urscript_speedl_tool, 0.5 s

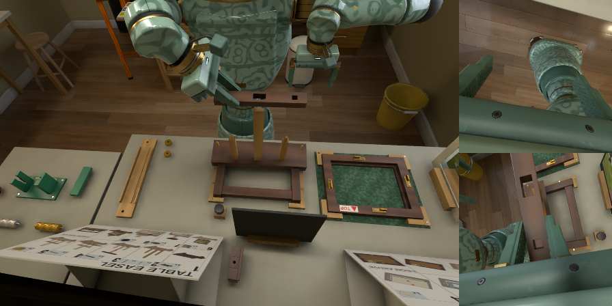R -21 376 421, 58 81 8, -12 18 -98, 27. L 215 540 642, 0 100 0, -99 0 12, 110. Base. Camera 1584, -6 81 58, 100 8 0

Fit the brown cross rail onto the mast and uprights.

speedl(in_tool([-0.055, 0.009, 0.082, 0.00, 0.00, -0.01]), a=5) # right
rq_move(215) # right
speedl(in_tool([0.000, 0.000, 0.000, 0.00, 0.00, 0.00]), a=5) # left
rq_move(0) # left
set_base([0.000, 0.000, 0.000])
